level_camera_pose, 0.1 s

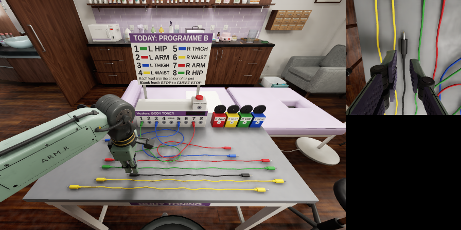R -145 433 246, -3 100 0, 0 0 100, 18. Base. Head 0 39. Camera 512, 0 63 78, 100 0 0
R464608311497600500500500600018 B500500500 E500500

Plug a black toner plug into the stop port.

R464612312497600500500500600018
